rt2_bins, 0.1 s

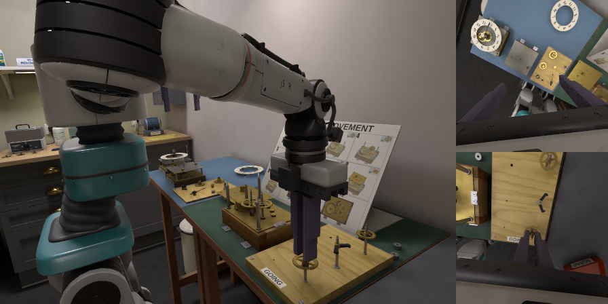R 309 -462 81, 0 1 -100, 0 -100 -1, 12. L 353 239 317, 0 0 -100, 61 -79 0, 128. Base. Camera 1 -772 357, 46 86 -21, 87 -49 -7

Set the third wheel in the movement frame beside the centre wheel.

0 128 128 128 128 128 128 230 128 128 128 128 128 128 0 128 128 128
